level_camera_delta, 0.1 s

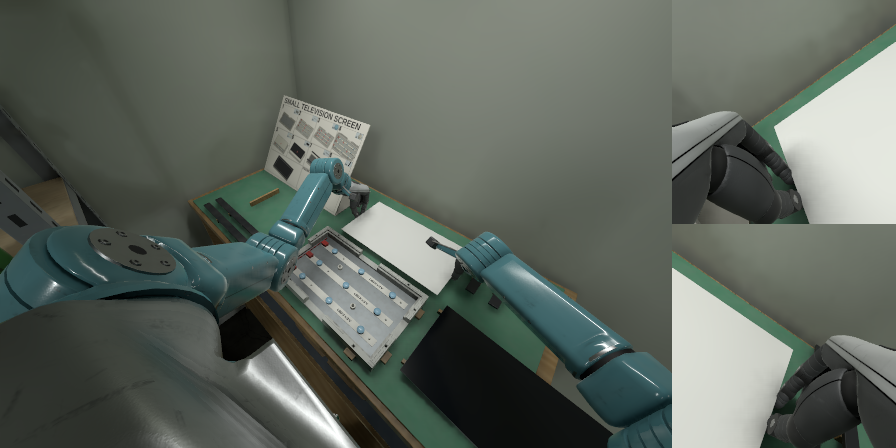R 312 521 369, -7 99 12, 76 -2 65, 2, tips 13 35 124, 16 59 125, 6 44 74. L 78 520 603, 11 99 -7, -66 2 -75, 2, tips 13 -35 124, 16 -59 126, 6 -44 75. Base. Head 45 43. Camera 554, 0 69 73, 100 0 0

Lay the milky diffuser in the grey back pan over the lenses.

R488479496500499500498t504512496i502488496m500500497 L495480492500500499499t505500500i500501500m500500500 B500500500
